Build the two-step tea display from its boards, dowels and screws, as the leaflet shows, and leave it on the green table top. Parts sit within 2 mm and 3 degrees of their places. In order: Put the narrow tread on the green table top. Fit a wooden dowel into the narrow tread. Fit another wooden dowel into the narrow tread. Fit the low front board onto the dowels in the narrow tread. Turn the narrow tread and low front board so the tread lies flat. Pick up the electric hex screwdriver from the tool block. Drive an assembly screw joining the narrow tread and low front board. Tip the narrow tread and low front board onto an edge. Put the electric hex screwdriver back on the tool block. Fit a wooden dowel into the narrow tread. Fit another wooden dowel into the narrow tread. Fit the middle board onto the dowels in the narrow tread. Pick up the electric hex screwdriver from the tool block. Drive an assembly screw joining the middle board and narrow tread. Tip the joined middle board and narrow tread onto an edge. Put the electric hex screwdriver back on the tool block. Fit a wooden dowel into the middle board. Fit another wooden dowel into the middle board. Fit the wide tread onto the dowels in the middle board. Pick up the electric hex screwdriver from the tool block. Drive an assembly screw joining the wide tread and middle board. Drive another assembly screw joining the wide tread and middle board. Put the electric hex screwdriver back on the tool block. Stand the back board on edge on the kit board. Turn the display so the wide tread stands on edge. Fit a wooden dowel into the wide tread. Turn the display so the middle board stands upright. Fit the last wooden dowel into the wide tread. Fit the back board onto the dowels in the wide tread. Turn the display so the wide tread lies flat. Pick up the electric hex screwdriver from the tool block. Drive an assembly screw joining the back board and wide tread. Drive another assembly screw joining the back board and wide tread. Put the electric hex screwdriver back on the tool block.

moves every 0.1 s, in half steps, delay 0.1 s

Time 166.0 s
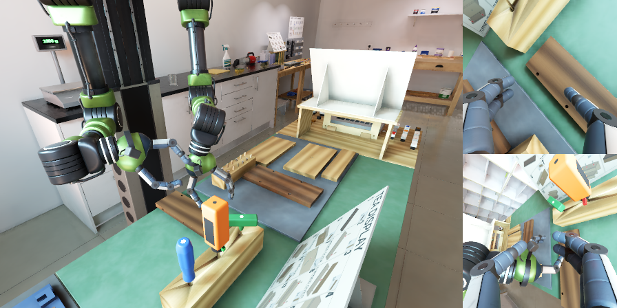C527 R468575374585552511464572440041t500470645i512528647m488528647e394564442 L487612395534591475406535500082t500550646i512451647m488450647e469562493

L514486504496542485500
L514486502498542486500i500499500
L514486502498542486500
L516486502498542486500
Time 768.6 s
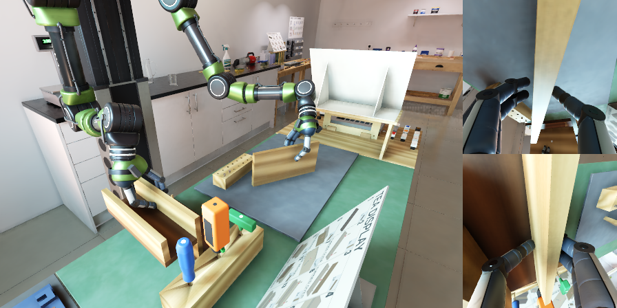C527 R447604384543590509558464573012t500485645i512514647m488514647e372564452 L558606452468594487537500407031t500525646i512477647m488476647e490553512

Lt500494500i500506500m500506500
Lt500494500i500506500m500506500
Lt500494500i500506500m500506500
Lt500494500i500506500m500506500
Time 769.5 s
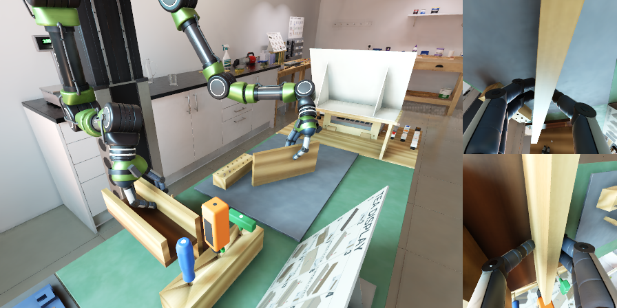C527 R447604384543590509558464573012t500485645i512514647m488514647e372564452 L558606452468594487537500407010t500514645i512486647m488486647e490553512

Lt500461471m500534480
hold
Lt500463473
hold
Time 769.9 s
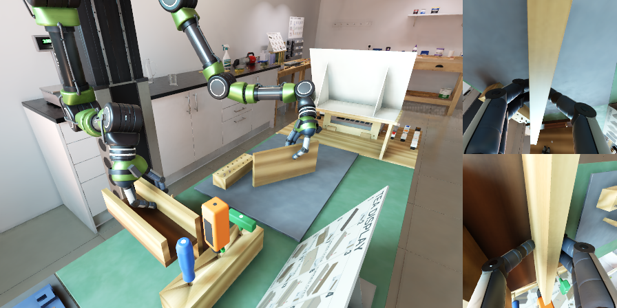C527 R447604384543590509558464573012t500485645i512514647m488514647e372564452 L558607452468594487537500407008t500512644i512487646m488487646e490553512

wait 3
L498494502
hold
L498494502
hold
hold
L496464499500502500500
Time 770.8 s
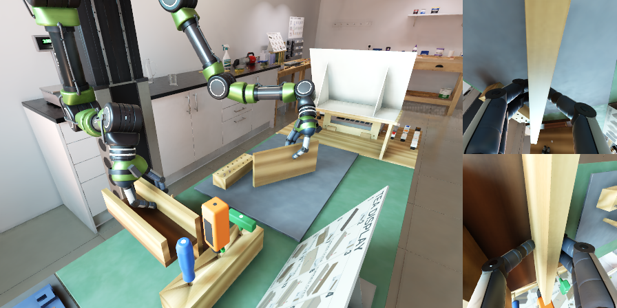C527 R447604384543590509558464573012t500485645i512514647m488514647e372564452 L557606452468594487537500407008t500512644i512487646m488487646e490553512

L489432494500504500500
L476404482500508500500
L460392472500514500500m500535479
L449388464500518500500
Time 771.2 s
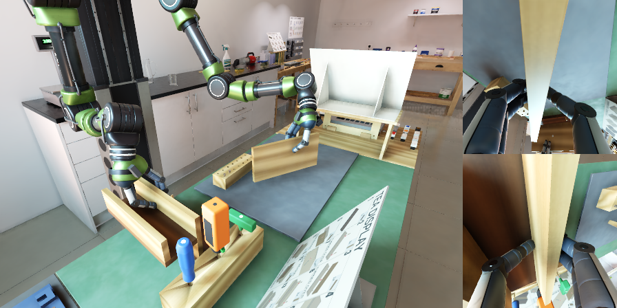C527 R447604384543590509558464573012t500485645i512514647m488514647e372564452 L556597451468594488535500406008t500512644i512487646m488487646e490553511

L443388461500522500500
L438396456500524502500
L434400453500526502500
L427408448500528502500
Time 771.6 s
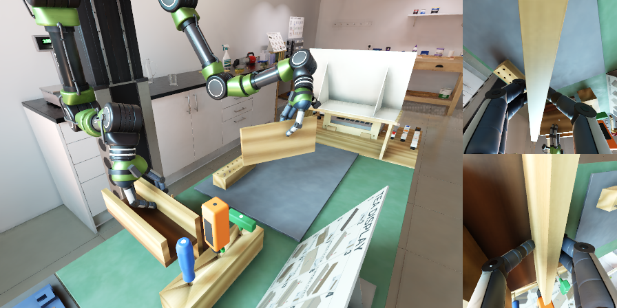C527 R447604384543590509558464573012t500485645i512514647m488514647e372564452 L546578444468594492523500403008t500512644i512487646m488487646e489552507

L422416443500530502500
L413432436500532502500
L407444433500534502500
L401458430502538502500
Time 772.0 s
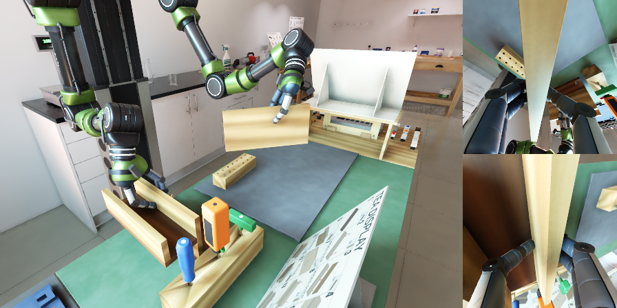C527 R447604384543590509558464573012t500485645i512514647m488514647e372564452 L533563435467594498505500400008t500512644i512487646m488487646e489550499

L400470428502538502500
L398484428500538502500t500464474i500535479m500535478
L398498428500538502500
L399512430500538500500
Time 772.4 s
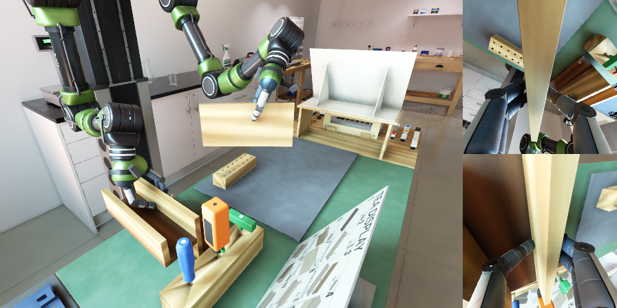C527 R447604384543590509558464573012t500485645i512514647m488514647e372564452 L513558420467594508478501402008t500512644i512487646m488487646e484547488

L401526430500538500500
L407542435500536500500
L412556438500532502500
L420570443500530502500
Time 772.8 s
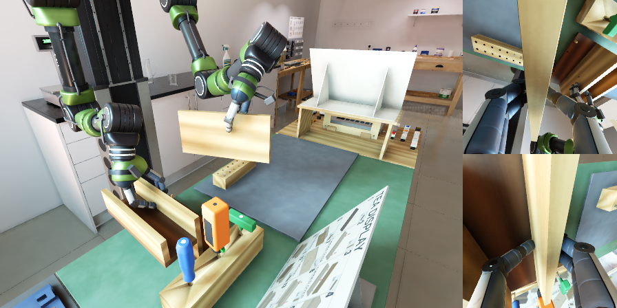C527 R446604384543590509558464573012t500485645i512514647m488514647e372564452 L495564407471594516456502410008t500512644i512487646m488487646e477546481

L425580450498528502500
L432590455498524500500
L440596458498522500500
L443600461500520500500
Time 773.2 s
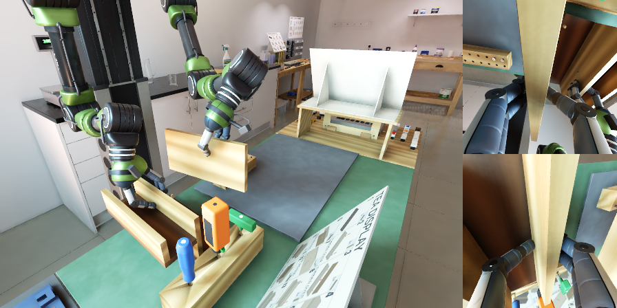C527 R446604384543590510558464573012t500485645i512514647m488514647e372564452 L483577399473594521443502418008t500512644i512487646m488487646e473545478

L451596466500518502500
L467566481500512502500t500464475m500536477
L485528492498506500500
hold
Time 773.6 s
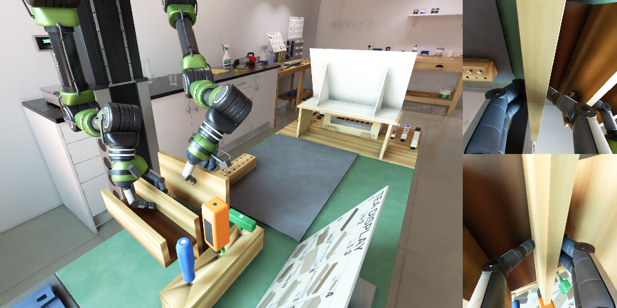C527 R446604384543590510558464573012t500485645i512514647m488514647e372564452 L474594392475594525433502425008t500512644i512487646m488487646e470543473

hold
L501498504
hold
hold
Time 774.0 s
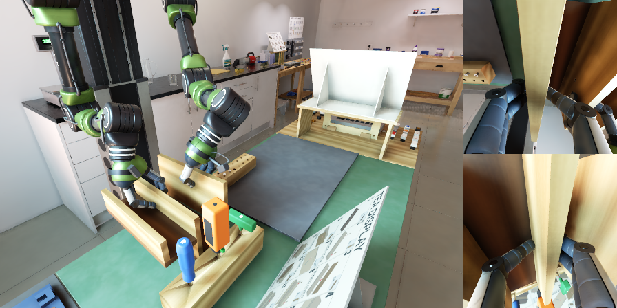C527 R446604384543590510558464573012t500485645i512514647m488514647e372564452 L474595392476594524433502426008t500512644i512487646m488487646e469543473

L500496502500500502500
hold
hold
hold
hold
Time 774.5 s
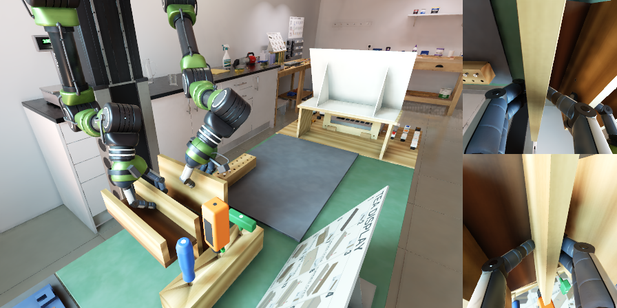C527 R446604384543590510558464573012t500485645i512514647m488514647e372564452 L474595392475594524433501426008t500512644i512487646m488487646e469543473

hold
L501498504
hold
Lt500464476m500536476
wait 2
L500500502506502499500
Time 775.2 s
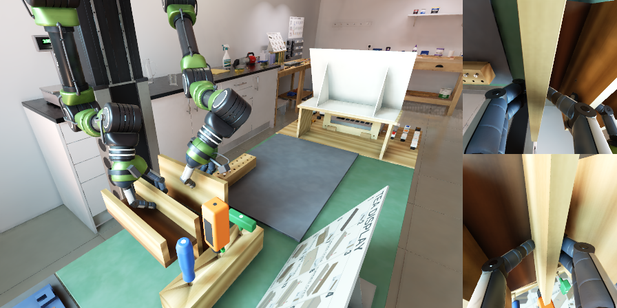C527 R446604384543590510558464573012t500485645i512514647m488514647e372564452 L474595392475594524433501426008t500512644i512487646m488487646e469543473

L498506500510502498500
L496510497512504498500
L496508497512504498500
L498504502509502497500
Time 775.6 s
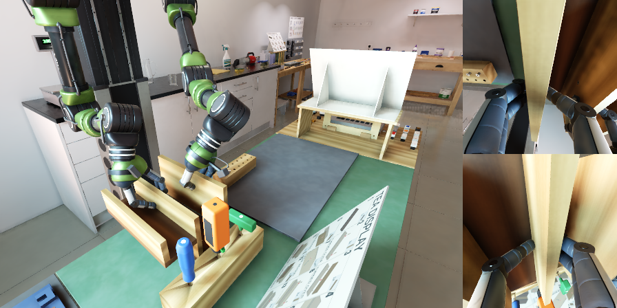C527 R446604384543590510558464573012t500485645i512514647m488514647e372564452 L473597392477593530432506427008t500512644i512487646m488487646e470540470

L500498502504500499500
hold
hold
hold
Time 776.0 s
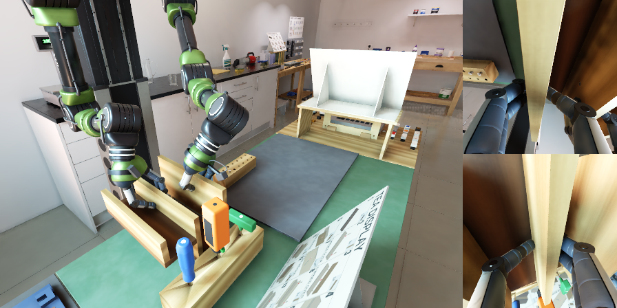C527 R446604384543590510558464573012t500485645i512514647m488514647e372564452 L473598392478592533432509428008t500512644i512487646m488487646e470538468

hold
L502502502
L502506502t500465477
L502510502
L500510502
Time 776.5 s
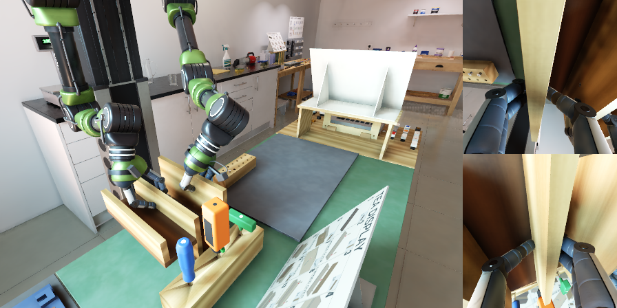C527 R446604384543590510558464573012t500485645i512514647m488514647e372564452 L474599391478592532432509428008t500512644i512487646m488487646e470538468

L500506502
hold
hold
hold
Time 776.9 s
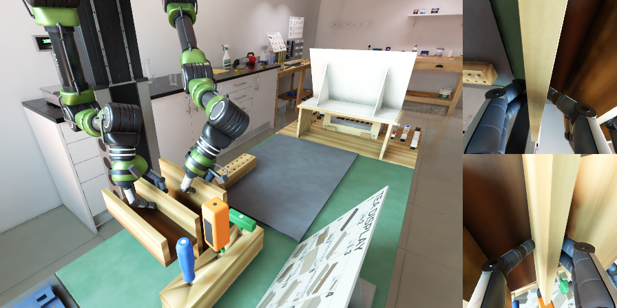C527 R447604384543590510558464573012t500485645i512514647m488514647e372564452 L474600392478592532432509428008t500512644i512487646m488487646e470538468

L500498502
hold
Li500536479m500537475
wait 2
L500506502
L500514502
L500522502
L500526502
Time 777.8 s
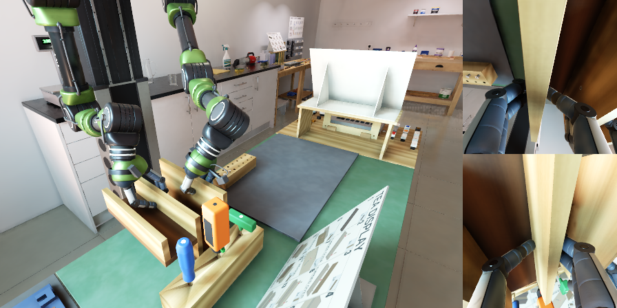C527 R447604384543590510558464573012t500485645i512514647m488515647e372564451 L474601392478592532432509428007t500512644i512487646m488487646e470538467

L499530504
L499530504t500463472i500535480m500534480
L499514504
L499498504
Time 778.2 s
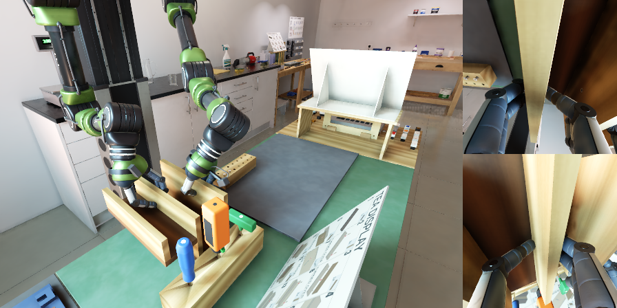C527 R447604384543590509558464574013t500485645i512514647m488515647e372564451 L474603392478592532431509428007t500511643i512486646m488486646e471537467

L499494504500500500500
L498494502
hold
hold
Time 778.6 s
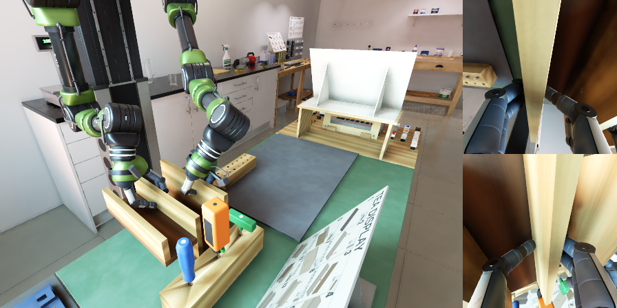C527 R447605384543590510558464573012t500486645i512514647m488515647e372564451 L474602392478592532431509428007t500511643i512486646m488486646e470538468

hold
L499500504t500471482i500528487m500527487
Lt500489495i500510496m500510496
L499498504t500501500i500499500m500499500
Lt500502500i500498500m500498500
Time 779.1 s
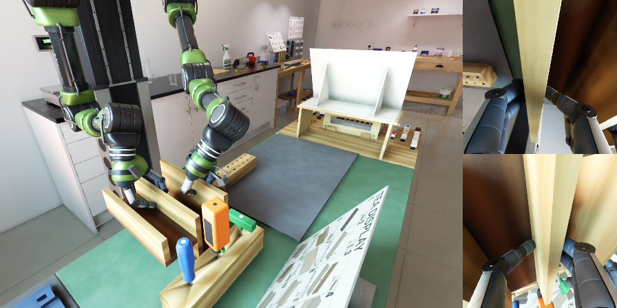C527 R447604384543590510558464573012t500485645i512514647m488515647e372564452 L474602392478592532431509428009t500512643i512486647m488485647e470538468

Lt500503500i500497500m500497500
Lt500503500i500497500m500497500
Lt500507501i500495500m500496500
Li500496500
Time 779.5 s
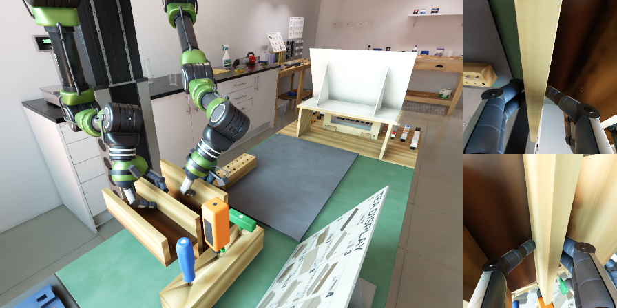C527 R447604384543590510558464573012t500485645i512514647m488515647e372564452 L474602392478592532431509428018t500517644i512481647m488481647e470538468

Lt500504502
Lt500502501
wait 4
L500498502t500501501
hold
L500492500t500501500
L507464491
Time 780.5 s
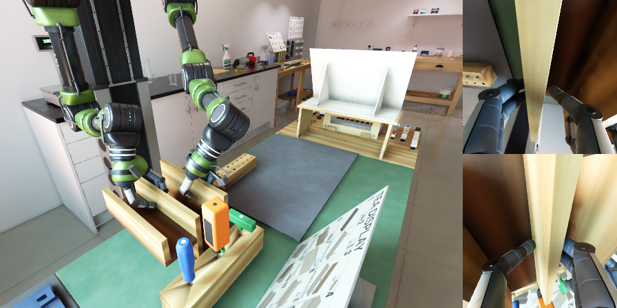C527 R447604384543590510558464573012t500485645i512514647m488515647e372564452 L474602392478592532431509428026t500522646i512479647m488479647e470538468

L516432478t500495500i500505500m500505500
L521410471498500500500t500495500i500506500m500506500
L523410471496500499500t500495500i500506500
L528436476484500502500t500496498i500504498m500504498
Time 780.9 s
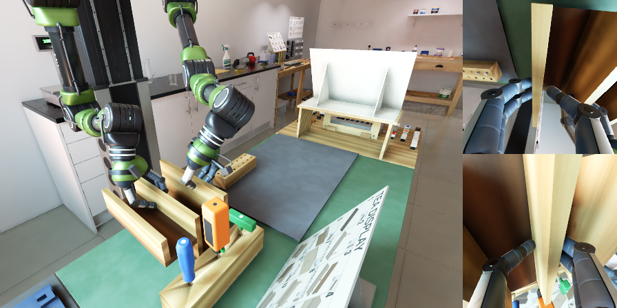C527 R447604384543590510558464573012t500485645i512514647m488515647e372564452 L477590388478592532432509428019t500518646i512481647m488483647e472535465

L533466485469500501500t500485494i500513495m500512495
L533494493461498504500t500478489i500518492m500518492
L535502497457498504500t500503502i500498501m500498501
L533506497457498504500m500492504
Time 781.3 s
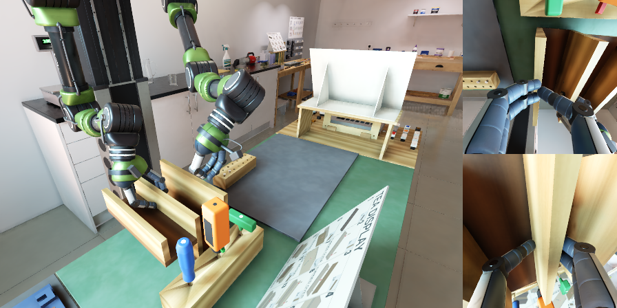C527 R447604384543590510558464573012t500485645i512514647m488515647e372564452 L482585384477596514432494427000t500503639i512495642m488495642e474536468

L535506497457498504500
L533506495457498504500
L533508497459498504500i500499501
L527518498465498503500
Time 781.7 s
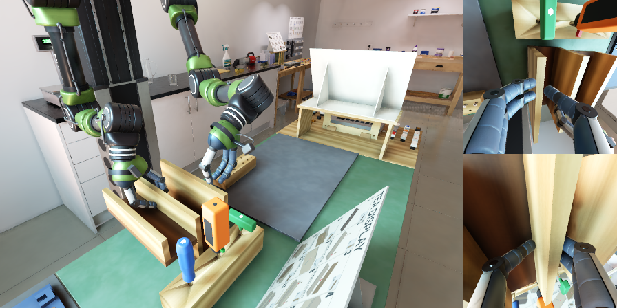C527 R447604384543590510558464573012t500485645i512514647m488515647e372564452 L489586382474596488433473431012t500515645i512486646m488486647e475544477

L518530499475500502500
L510534500486500502500
L504530501
L500526502
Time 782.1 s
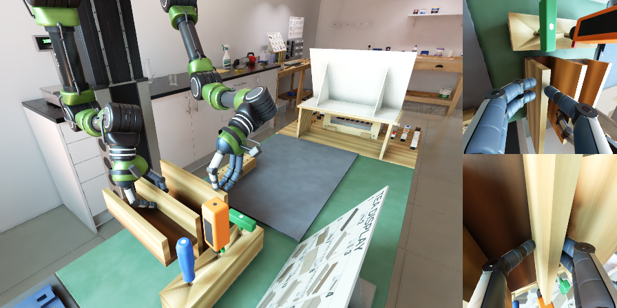C527 R447604384543590510558464573012t500485645i512514647m488515647e372564452 L492591381473593474434462435013t500516645i512486647m488486647e476547482

L499528504
L499532506t500499500
L499540506
L499548506t500497501
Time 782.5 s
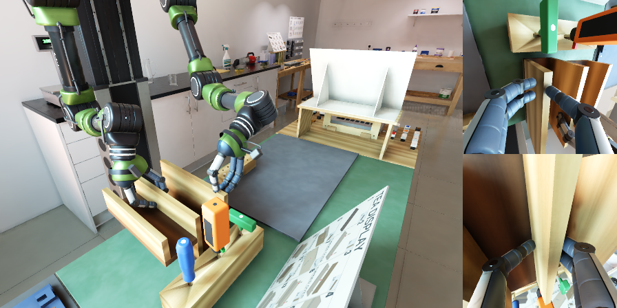C527 R447604384543590509558464574012t500485645i512514647m488515647e372564451 L492592381473592472434461436015t500518645i512486647m488486647e476547483

L499552506
L497550508t500495501
L495548507t500494501
R500502498 L500502498500500500500t500495501i500498500m500498500
